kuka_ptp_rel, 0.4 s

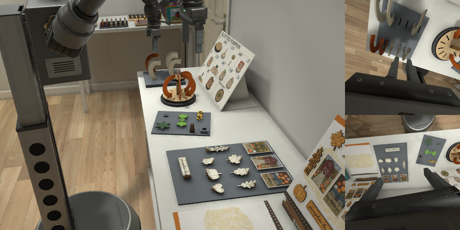R joints 150 40 -134 109 -78 40 146, 453 -357 443, 0 0 -100, 0 100 0, 110. L joints 112 46 -127 103 -66 11 -38, 510 379 192, 0 0 -100, -3 -100 0, 20. Torso joints 790. Base. Camera 81 -1386 783, 25 84 -48, 96 -29 -2

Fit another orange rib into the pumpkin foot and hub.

R: PTP_REL {A1 0.15, A2 -0.09, A3 -0.13, A4 -0.39, A5 -0.20, A6 0.25, A7 -0.45}
L: PTP_REL {A1 -3.22, A2 5.63, A3 -0.62, A4 -6.74, A5 0.50, A6 -1.24, A7 -16.66}
SET_torso({t1 -2.2})
